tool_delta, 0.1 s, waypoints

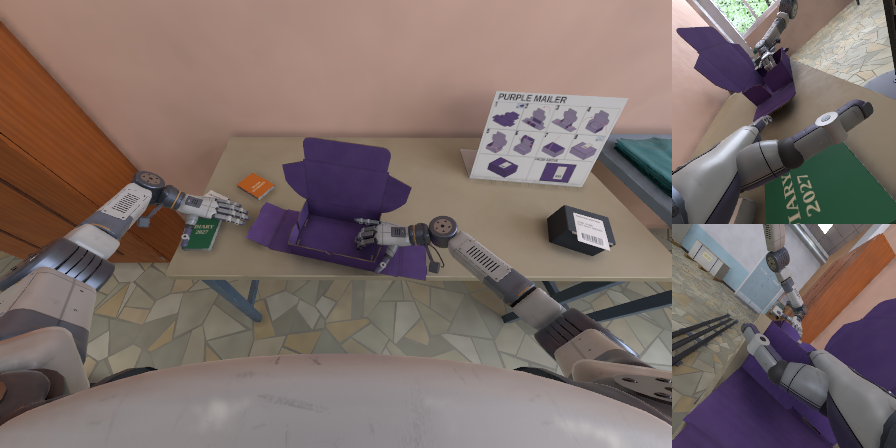R 104 625 352, -49 86 10, -86 -50 8, 8, tips 108 60 59, 20 81 125, 2 84 126, -13 77 121, -38 129 77. L -393 623 435, 16 99 2, -99 16 -1, 96, tips 123 -19 42, 27 -144 97, 4 -154 101, -18 -145 97, -38 -123 85. Base. Head 0 54. Camera 1403, 0 81 59, 100 0 0

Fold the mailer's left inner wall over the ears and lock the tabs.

R501492511503501502492i500497500m500488499r500500500l500500500 L500494526497501501500i500500500m500501501r500500500l500500500 B500500500 E499500
